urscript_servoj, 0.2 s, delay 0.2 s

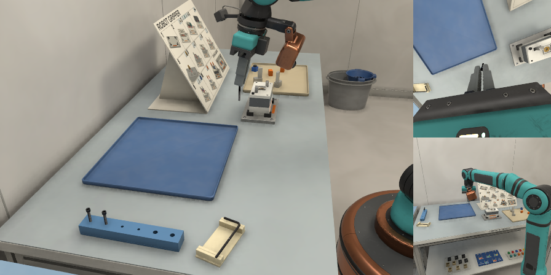R joints -38 0 90 -5 81 -146, 572 373 171, 17 2 -98, 7 -100 -1, 6. Camera 254 1189 495, 39 -78 -48, -90 -44 -2
servoj([-0.6628, 0.0038, 1.5776, -0.0934, 1.4080, -2.5414])
rq_move(241)

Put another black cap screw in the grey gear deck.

servoj([-0.4860, -0.1369, 1.7220, -0.0514, 1.3860, -2.8294])
rq_move(255)
